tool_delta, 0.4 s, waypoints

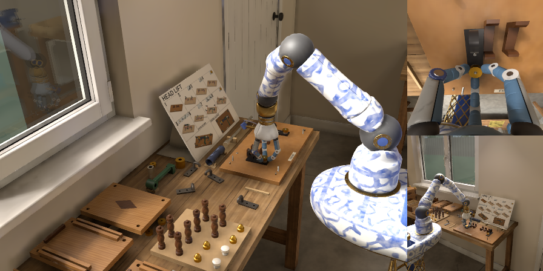R 195 848 1381, 0 100 0, 87 0 50, 22, tips 0 -20 146, 17 11 146, -14 8 145. Base. Camera 893, -2 47 88, 100 5 0

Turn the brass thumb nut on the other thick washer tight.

R501498500500500586483t500510497i490493495m509494495 B500500500
